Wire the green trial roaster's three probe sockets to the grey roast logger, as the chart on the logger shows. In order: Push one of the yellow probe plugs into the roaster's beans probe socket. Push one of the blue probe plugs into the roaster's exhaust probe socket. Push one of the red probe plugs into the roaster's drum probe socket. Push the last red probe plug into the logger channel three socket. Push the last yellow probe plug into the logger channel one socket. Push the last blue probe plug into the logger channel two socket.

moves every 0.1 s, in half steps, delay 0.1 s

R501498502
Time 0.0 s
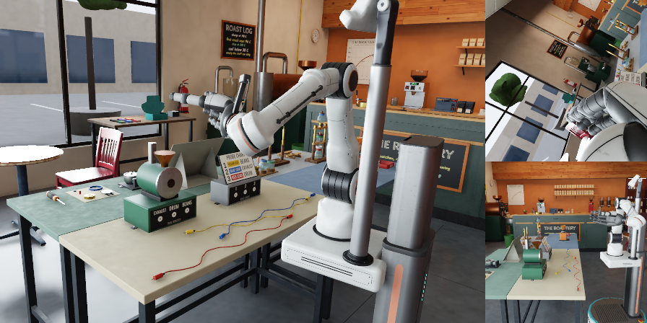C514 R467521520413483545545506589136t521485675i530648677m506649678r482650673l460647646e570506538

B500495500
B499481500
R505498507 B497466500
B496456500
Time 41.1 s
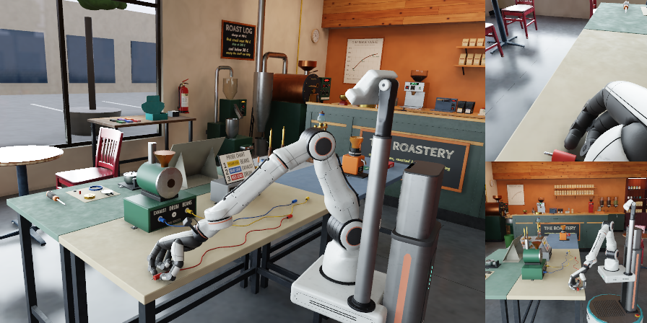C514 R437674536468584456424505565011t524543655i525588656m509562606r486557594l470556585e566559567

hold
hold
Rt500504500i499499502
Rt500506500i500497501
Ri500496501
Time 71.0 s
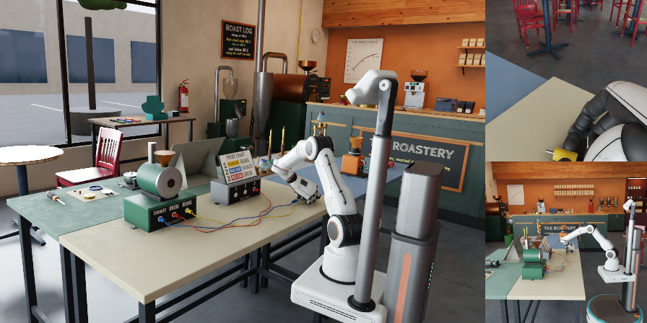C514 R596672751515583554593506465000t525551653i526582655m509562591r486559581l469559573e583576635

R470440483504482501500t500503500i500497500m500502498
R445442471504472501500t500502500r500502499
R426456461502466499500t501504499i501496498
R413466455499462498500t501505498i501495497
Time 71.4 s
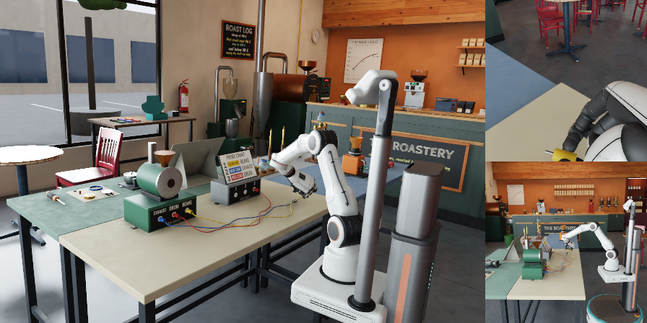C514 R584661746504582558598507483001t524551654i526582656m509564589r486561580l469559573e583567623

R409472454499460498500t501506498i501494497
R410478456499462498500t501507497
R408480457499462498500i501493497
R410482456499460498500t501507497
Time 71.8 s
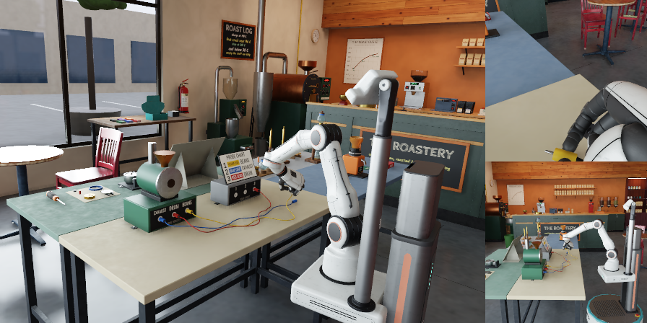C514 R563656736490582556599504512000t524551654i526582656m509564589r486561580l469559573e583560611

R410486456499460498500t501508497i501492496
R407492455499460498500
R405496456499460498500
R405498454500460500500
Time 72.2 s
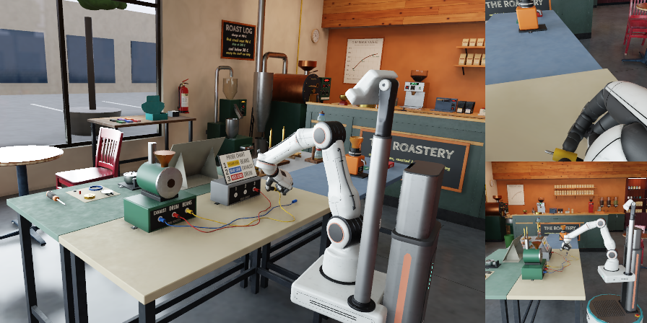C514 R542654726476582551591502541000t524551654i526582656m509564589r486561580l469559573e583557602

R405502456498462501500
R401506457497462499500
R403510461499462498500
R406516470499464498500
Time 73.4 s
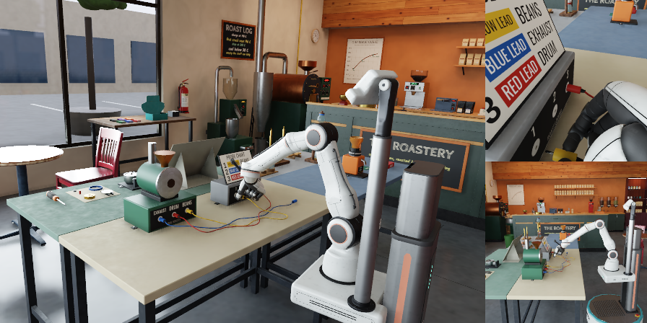C514 R505663716459584534564500577000t524551654i526582656m509564589r486561580l469559573e576559603

R498498507500502500500t501506498i501493497
R493498511499504498500t501507497i501492496
R493498509499504498500
R494500506
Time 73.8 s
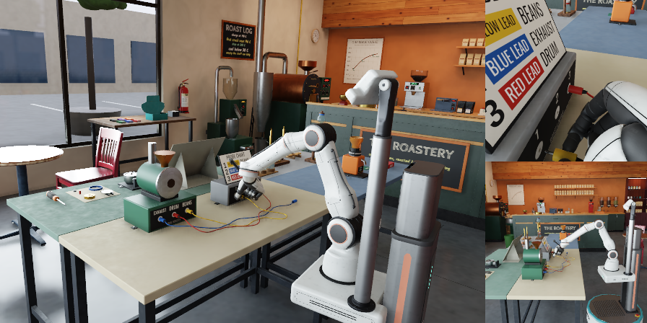C514 R503663718460585535566500575000t524551654i526582656m509564589r486561580l469559573e574561604

R495498504
R495498504
R495498504
R495498504
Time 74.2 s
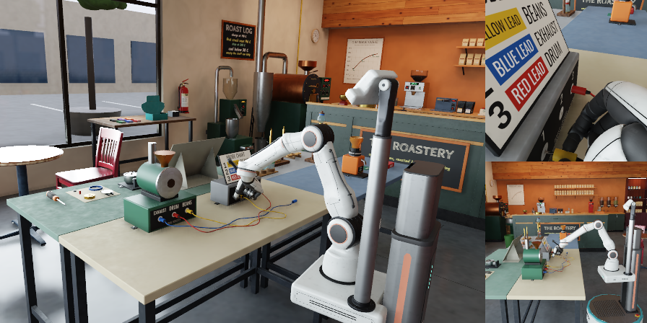C514 R502663719460585535566500575000t524551654i526582656m509564589r486561580l469559573e573561605

R497498503
hold
Rt503509497i502490496
Rt503511496i502489494
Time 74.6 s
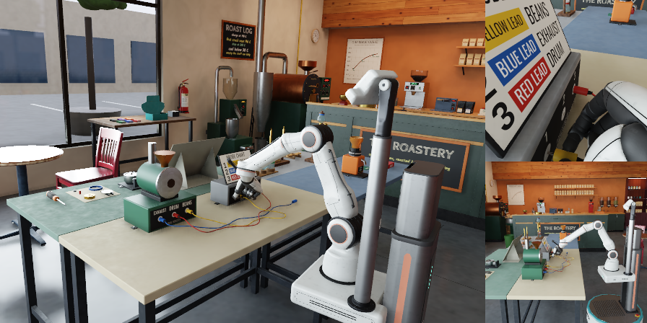C514 R502663720460585535566500575000t524551654i526581656m509564589r486561580l469559573e573562606

Rt503515494i503485492m500500501
R494496502500502500500t504524488i505478486r499500500
R489494504500506500500t505530483i506472481
R485494505
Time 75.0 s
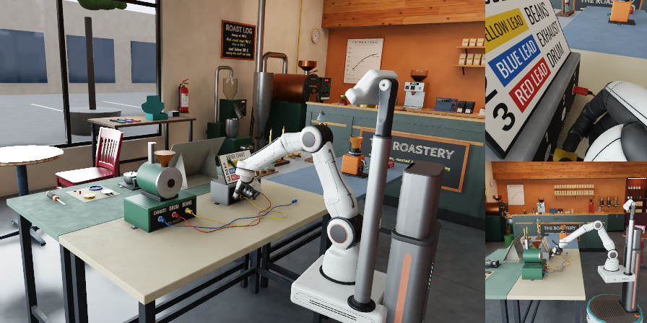C514 R501663720461585536568500574000t524552654i526581656m509564590r485561580l469559573e572562606

R486494507500504500500t506529483
R486494507i506471480m500500499
R482494509r500501499
R481494511
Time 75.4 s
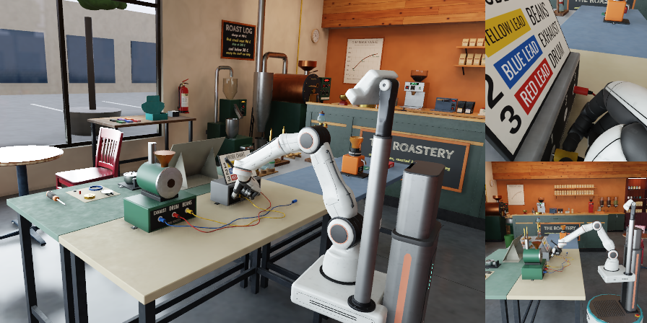C514 R500663721462585536569500572000t523553654i526582656m509564589r485561580l469559573e570563607

R482494509
Rt507529482i506471481
hold
hold
R493494505
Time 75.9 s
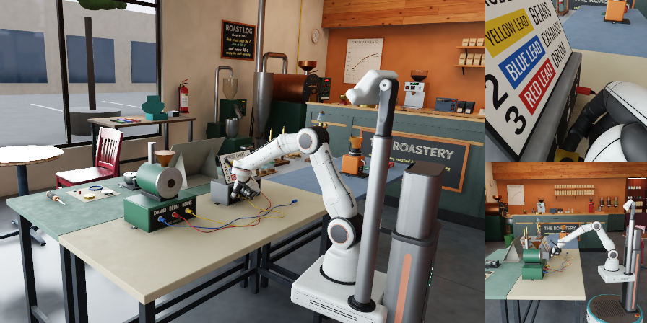C514 R499663722462585536570500572000t522553654i526582656m509564589r486561579l469559573e569564608

R499494503
R502496499
R504496499
R504496499
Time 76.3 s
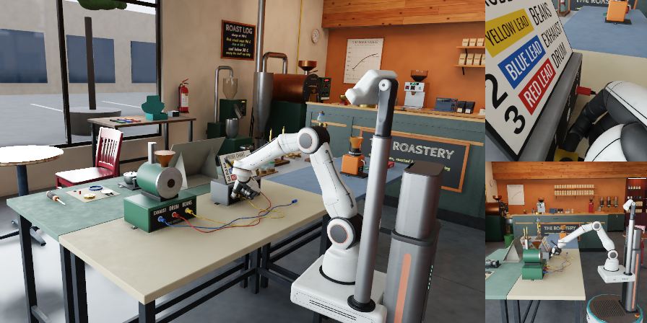C514 R499663721462585536569500573000t523553654i526582656m509564589r486561579l469559573e570563607

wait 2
R502496499t503516492i503484492
R500496500t500500499i500499500
R502496499t500499500i500501500
R502496499t500499500i499502500
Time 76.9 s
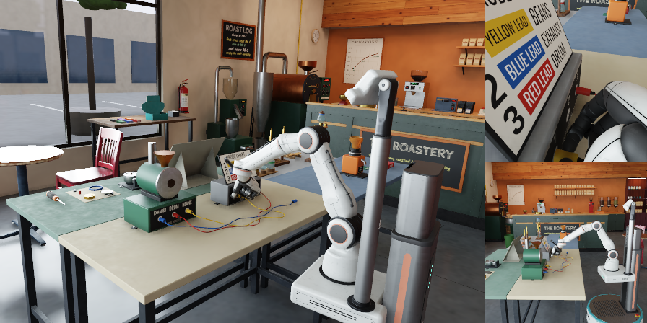C514 R499663722462585536569500572000t523552654i526582657m509564589r486561579l469559573e570563607

R503496497t501499499i500502499
R505494496t500498499i500502499
R508484493501500502500t501491500i499508500m500499506r500498505l501498503
R514472491503502503500i499508500m500499508l501496505
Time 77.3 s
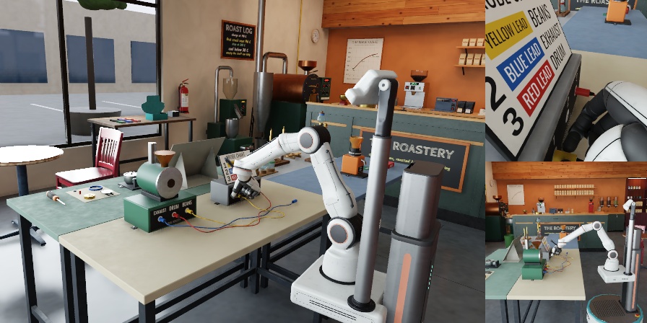C514 R500662721462585536569500572003t523550654i526584656m509564589r486561579l469559573e571563607

R524460491503508503500m500500508r500497509l500499506
R537456491503518503500m500500508r500499506l500499504
R552466498501528502500m500499507r500500505
R563480505498534501500m500499506r500500503l501500502
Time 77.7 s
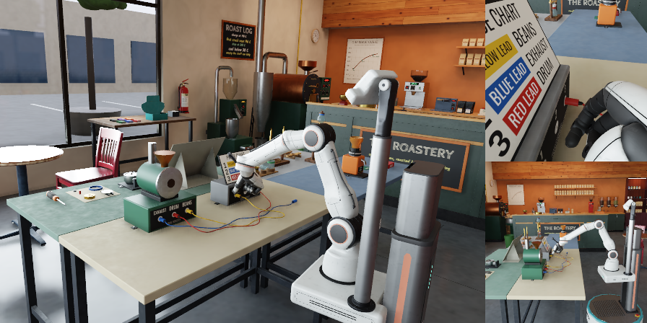C514 R506653720463583542575500566015t524541654i525592656m509562601r486558589l469556580e575560602

R567492510498538501500t501500500r500500503l501500502
R567496510500540500500r500500503l501500502
R566500512499540498500r500499502l501500502
R564502513497540499500l501500503
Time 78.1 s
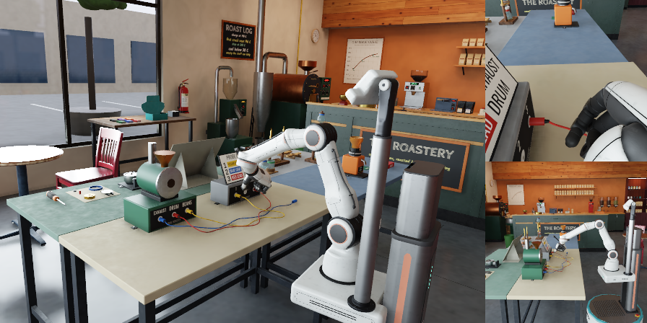C514 R521652722475583550590502543015t524541654i525593656m509562605r486558593l470556582e575560605

R564506513497540499500
R560506514499540498500
R560508514500542500500
R560510512500540500500
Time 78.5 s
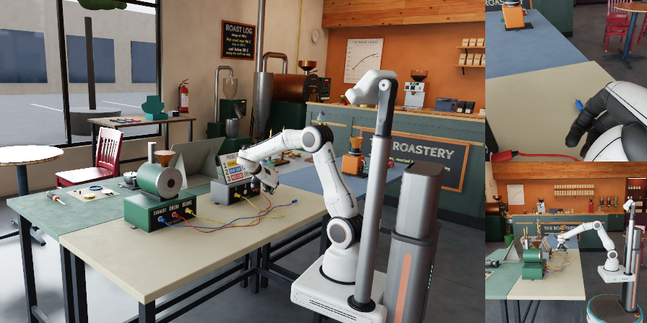C514 R535653726491584554599502514015t524541654i525593656m509562605r486557594l470556585e572564611

R558510513500538500500
R556512514500540500500
R553514513500540500500
R551516511500538500500
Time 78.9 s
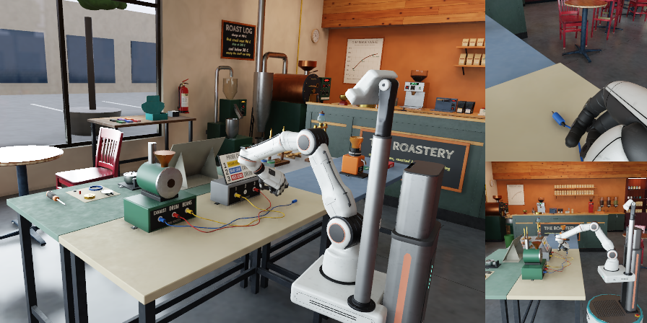C514 R548655728506584554599503485015t524541654i525593656m509562605r486557594l470556585e570569619

R553518511500540500500
R551520511501540502500
R546520511501538502500
R542518510501534502500
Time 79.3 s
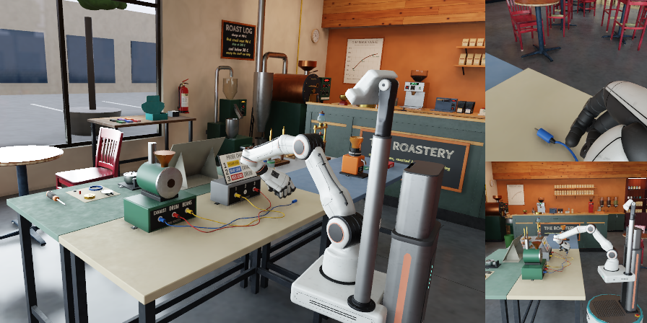C514 R559659731520584550590504457015t524541654i525593656m509562605r486557594l470556585e569576628

R535514509501526502500
R527508505503520501500
R513504502
hold
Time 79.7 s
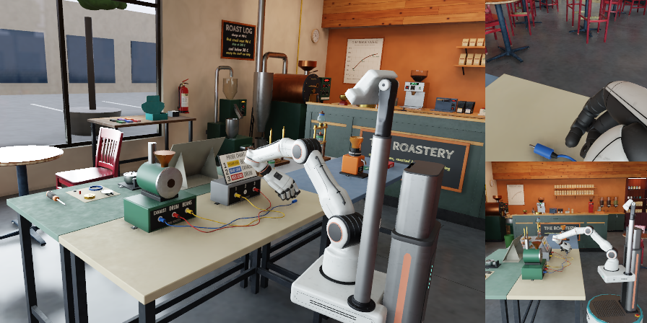C514 R566662732528584547581506442015t524541654i525593656m509562605r486557594l470556585e569580633

hold
R501496497500500500500
hold
R504498499t500502500i500498500
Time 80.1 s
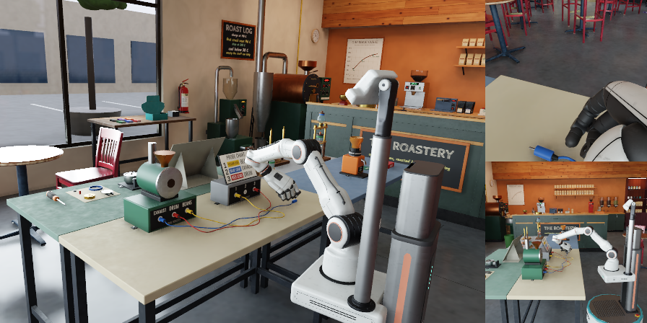C514 R567663733529584547580506441015t524541654i525593656m509562605r486557594l470556585e569581633

R512506504t500505498i500495498m500500499r500500499l500500499
R523512511t500502500i500498500m500500501r500500501l500499500
R535522515500498500500t501505498i501495498m500500499r500500499l500500499
R540528517t501512496i502488495m500500496r500500496l501501497
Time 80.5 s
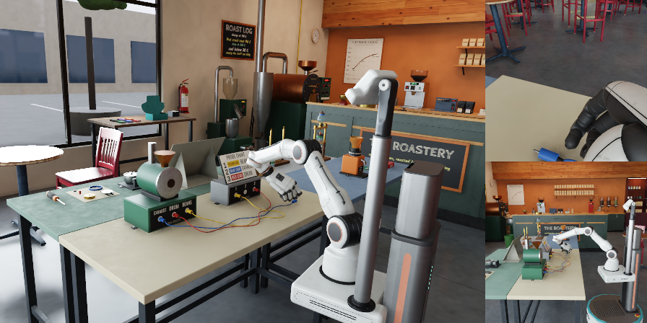C514 R570665734529584547580506441010t524544654i525590656m509561605r486557594l470555584e570581634

R533534516500498500500t500500501i500499500m500501500r500501500l501500500
R524536513t499494503i499506503m500500503r500500502
R513530506
R507522502l500500501
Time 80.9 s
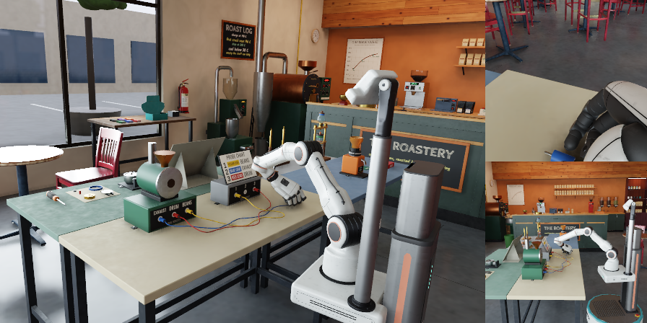C514 R576672738528584547581505442009t524545654i525589656m509562605r486557594l470555584e572583637

hold
R501506497
hold
Ri499502502
Rt500505500i499500502
Rt500507500i500497502
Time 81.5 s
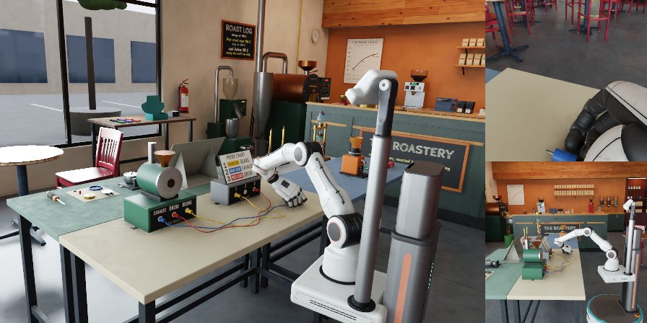C514 R577674738528584547581505442010t524543655i525589655m509561606r486557594l470555585e572584638

Rt500505500
Rt500503500i500496501
Rt500502500i500496501
Rt500502500i500496501
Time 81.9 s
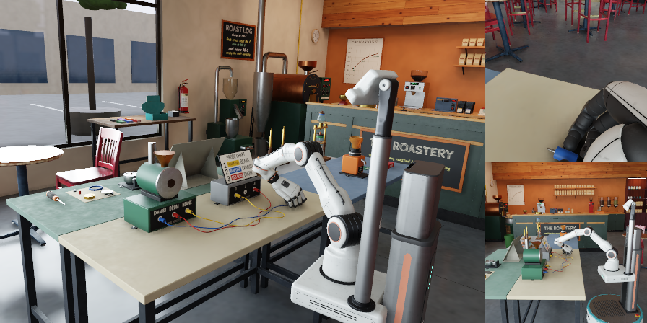C514 R577674738529584547581505442002t524550655i526585656m509561606r486557594l470555585e572584638

Rt501500499i499500500m500500499
Rt501503497i500497498m500500496r500501497l500501497
Rt501506496i501494497m500499495r500500496l501500496
Rt501507497m500500495r500500496l501501496
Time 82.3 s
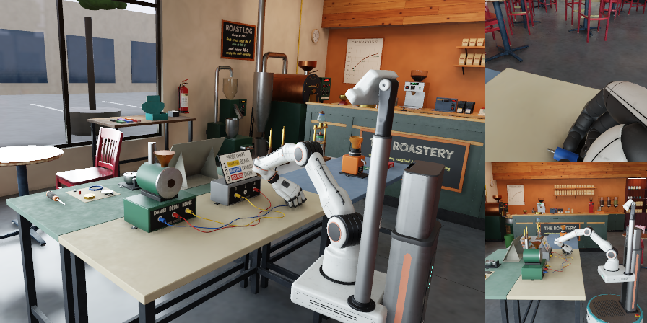C514 R577674738528584547581505442001t525550654i526583655m509562603r486557592l470556583e572584638

Rt500507498i501494498m500500495r500500496l501501496
Rm500500495r500500496
Ri501493498m500500496r500501496l500501497
Rm500500496r500501496l500501497
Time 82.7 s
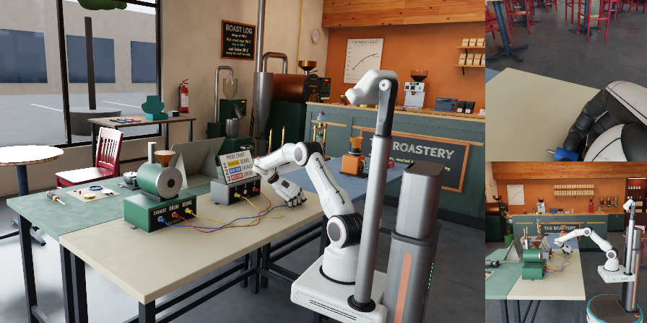C514 R577674738528584547581505442000t524551654i526583655m509561596r486557586l470557578e572584638

Rm500500496r500501496l500501497
R499502498t501507497m500501496r499501496l500501497
R499490498
R497478499503498501500m500502498r499502498l500501498
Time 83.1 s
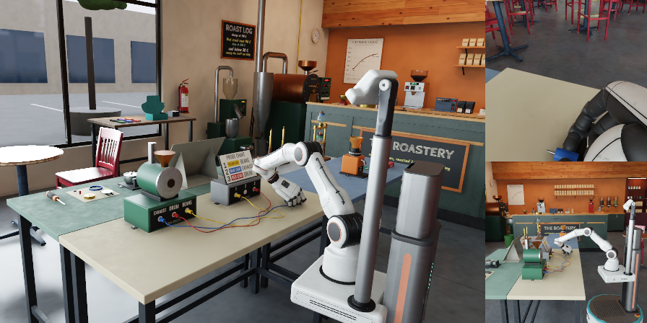C514 R577674738528584547581505442000t524551654i526582655m509562591r486558582l469559574e572584638

R497464497505490502500t501506498i501494498m500502498r500502498
R494458494503482503500t501503499i500496499
R484456491503474501500i500497499r500502499
R471460491499466498500t501504499i501496498
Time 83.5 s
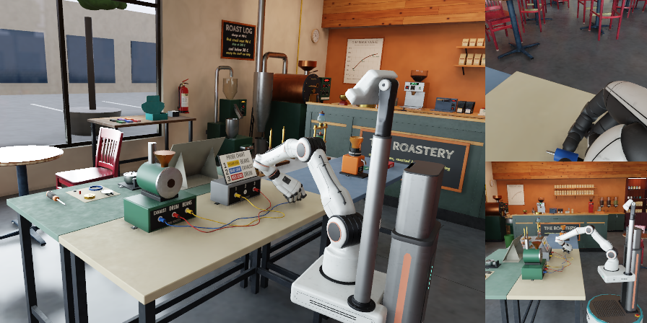C514 R575666738521583552588508452001t524551654i525583656m509564589r486561580l469559572e574576631

R462464490499462498500t501503499
R460468489499462498500t501504499
R457472488502462499500t501505498i501495497
R455474487500462500500t501506498i501494497
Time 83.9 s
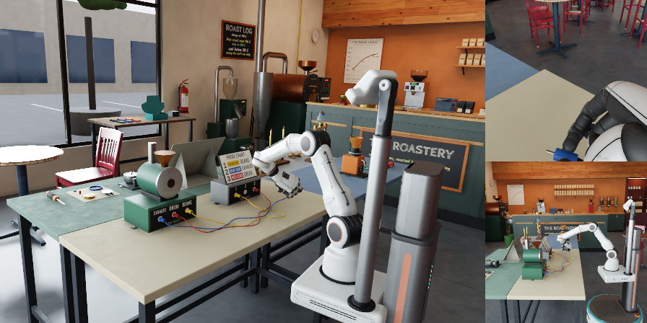C514 R565659736506583556598506480001t524551654i526583656m509564589r486561580l469559572e576568621

R454480485499462498500t501507497i501493496
R452482485499462498500t501508497i501492496
R450484486500462500500t501507497i501493497
R448486487502462499500
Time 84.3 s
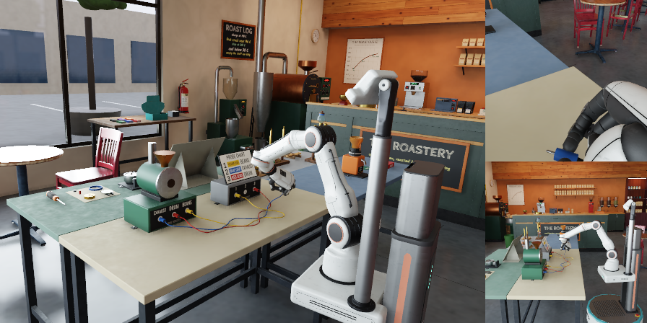C514 R553655733491583555600505508000t524551654i526582656m509564589r486561580l469559572e578562612

R448490487502462499500i501492496
R447494487500460500500t501508497
R447496487499460498500
R447500487499462498500
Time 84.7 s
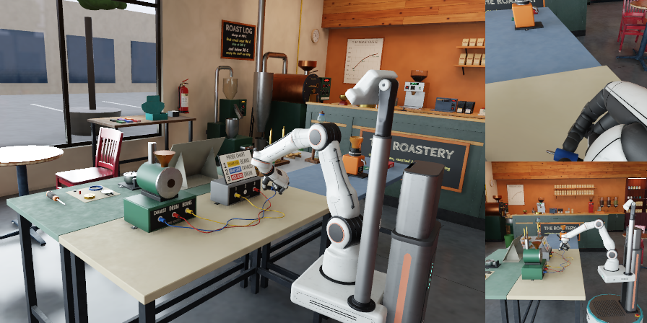C514 R542654731479583551594503533000t524551654i526582656m509564589r486561580l469559572e580560607

R443504489502462499500
R443508489502462499500
R442512493499462498500
R444514499499464498500
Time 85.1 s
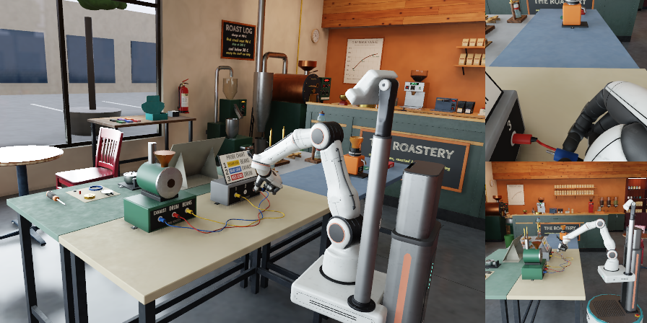C514 R529656728467584544581501559000t524552654i526582656m509564589r486561580l469559572e581558604

R453518506499468498500
R464522513500474500500
R474522516500482500500
R482516515500490500500
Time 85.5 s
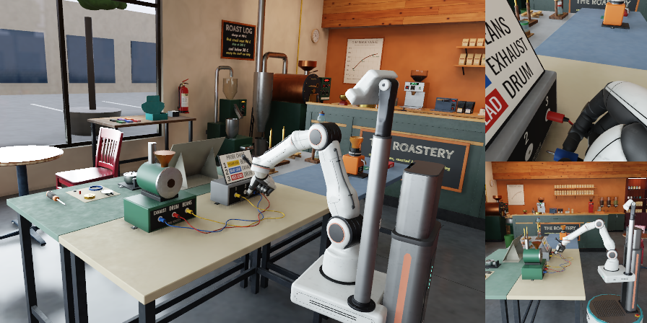C514 R518661730460585535565500576000t524552654i526582656m509564589r486561580l469559572e579560607

R493508509
Rt501506498i501493497
Rt501505498i501494497
Rt501503499i501496498
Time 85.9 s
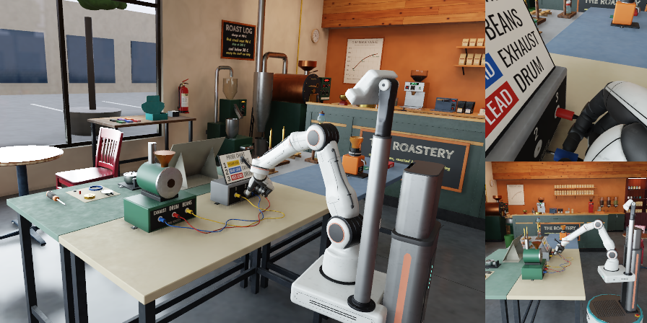C514 R517663731459585534564500577001t524551654i526582656m509564589r486561580l469559572e579561608

R500498500m500500501
R497498503t501507498i501493497
R493498505t501507497i501492496
R493498505t501508497
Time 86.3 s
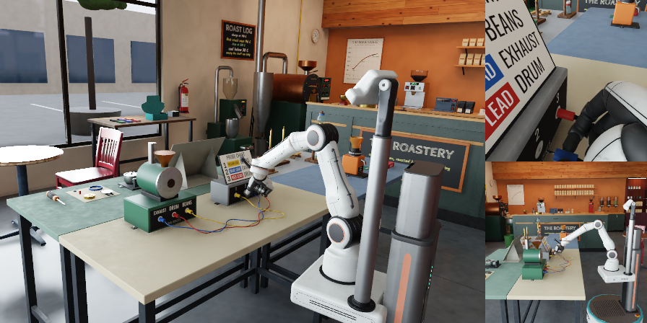C514 R516663732459585534564500577001t524551655i526582656m509564590r486561580l469559572e578561609

R493498505m500500499
R495498504
R495498504
R495496504
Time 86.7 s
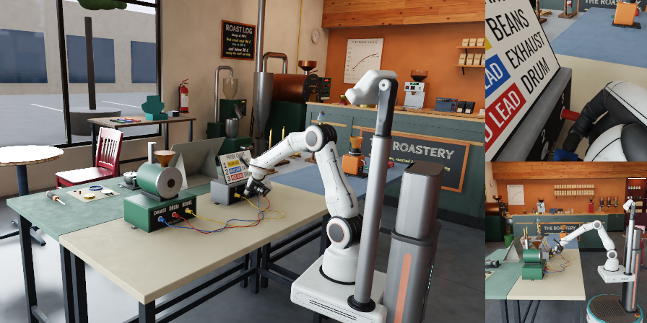C514 R514663733459585534564500577000t524551655i526582656m509564589r486561580l469559572e577562610

R495498504
R497498503
hold
Ri502491496
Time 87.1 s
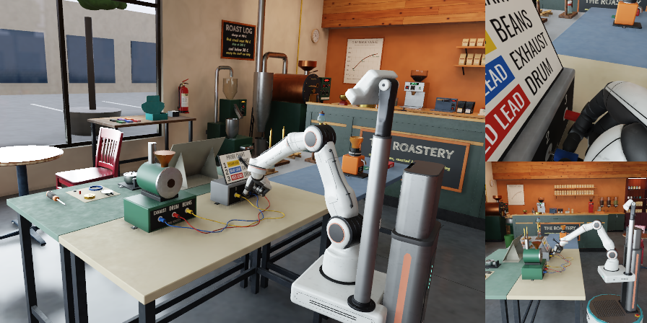C514 R514663734459585534564500577000t524551655i526582656m509564589r486561580l469559572e576562611

Rt502510496i502490495
Rt503514494i503486493m500500501
R496498501500504500500t504522489i504479487r500499501
R491496503500508500500t505528484i506473482
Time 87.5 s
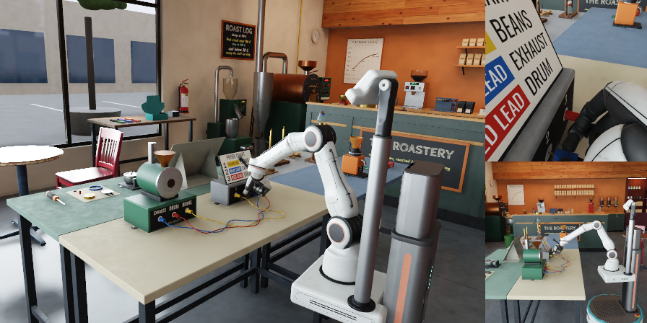C514 R514663734459585534565500576000t524553654i527582656m509564590r486561580l469559572e576563611

R487496505500510500500t505529483i505471480r499500500
R485494505i506471480m500500499
R486494507503504501500r500501499
R484494508
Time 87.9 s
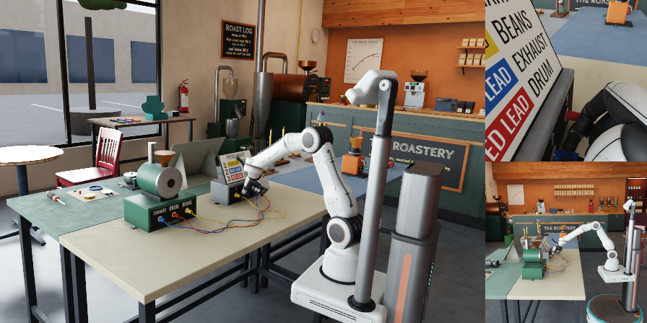C514 R512663735461585537569500572000t523553654i526582656m509564589r485561580l469559572e574564612

R484494508
R484494508500498500500
hold
Rt507529482i506471481
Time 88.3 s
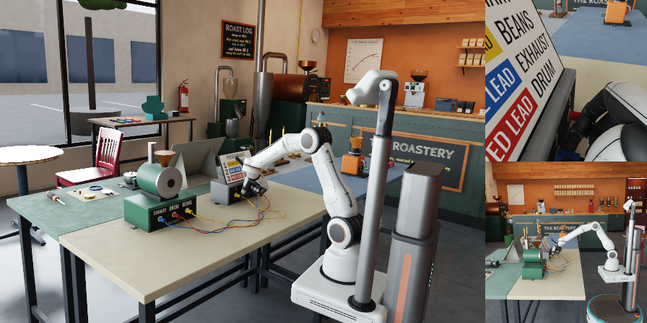C514 R511663736461584537570500572000t522553654i526582656m509564589r486561580l469559572e573565613

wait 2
R492494503
R498494501
R502494499
R504494499
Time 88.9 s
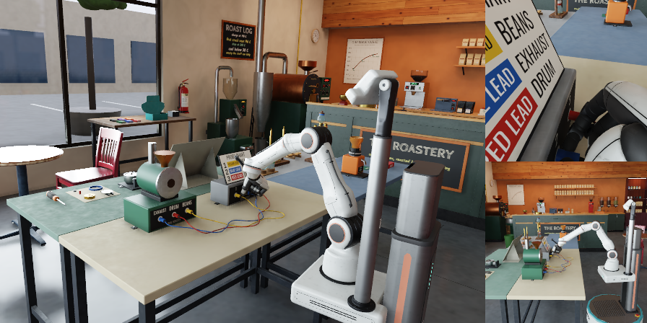C514 R511663736461584537569500572000t522553654i526582657m509564589r486561580l469559572e573564613

hold
hold
Rt503516492i502484491
R500496500t500500499i500499500
R502496499t500499500i501501500
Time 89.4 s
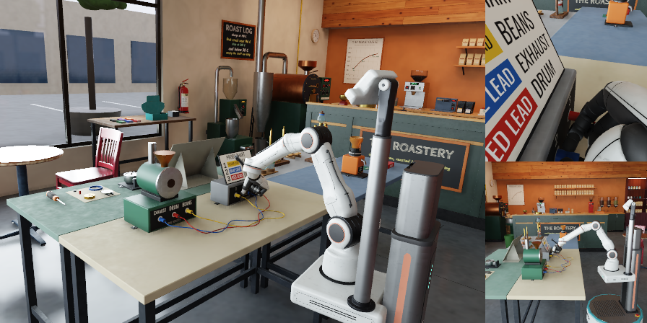C514 R511663736461584537569500572000t522553654i526582657m509564589r486561580l469559572e574564613

R501496497t501499500i501502500
R503496497t501499500i500502500
R505496496t500498500i499503500
R508486493t501491500i499508500m500498506r500497504l501497503
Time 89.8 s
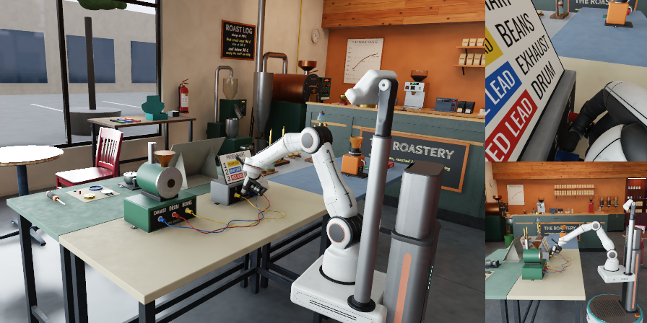C514 R512662736461584537569500572002t522551654i526585657m509564589r486561580l469559572e574564612

R511474490t501491500i499508499m500497510r500496505l501497505
R516460486t502493500m500498511r500498510l501498508
R526450478i499501500m499500509r500499507l501499506
R542444463m499501506r500500506l501499505
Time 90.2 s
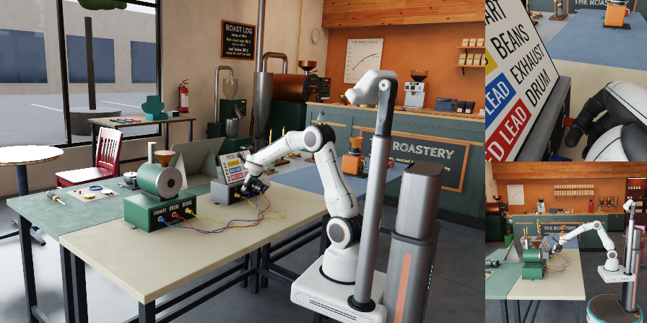C514 R514657734461584537569500572014t523542654i525593656m509561599r486557586l469556578e576562609

R555444452
R563448445r500500503l500500503
R563456445m500500501
R558464449
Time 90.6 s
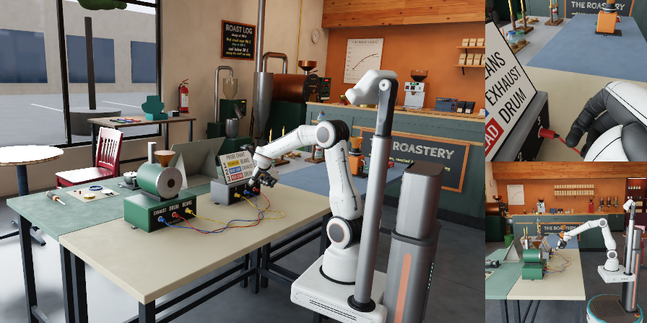C514 R526644723461584537569500572015t524541654i524593657m509562604r486557593l470555584e590554593

R549472459
R536480470
R525486480
R511492490
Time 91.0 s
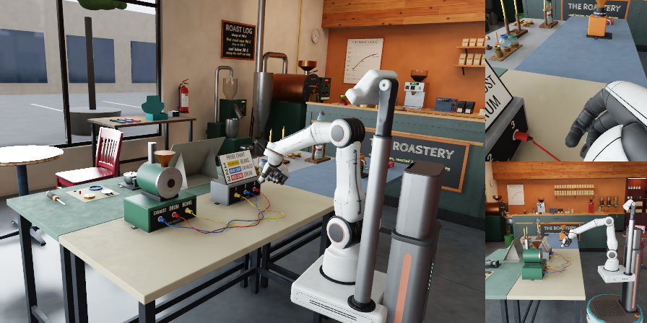C514 R535639715461584537569500572015t524541654i524593657m509562605r486557594l470555585e596552584

R505498496
hold
hold
hold
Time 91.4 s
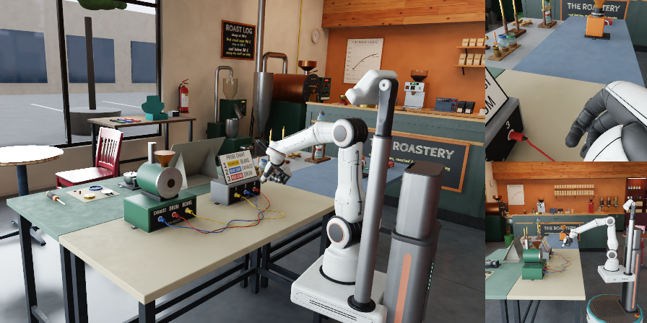C514 R536638715461584537569500572015t524541654i524593657m509562605r486557594l470555585e597552584

hold
hold
hold
hold
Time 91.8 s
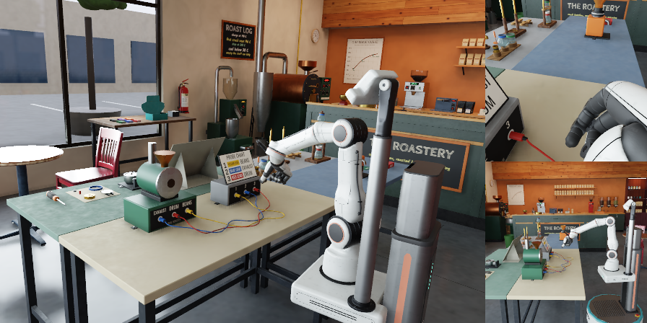C514 R536638715461584537569500572015t524541654i524593657m509562605r486557594l470555585e597552584

hold
hold
hold
hold
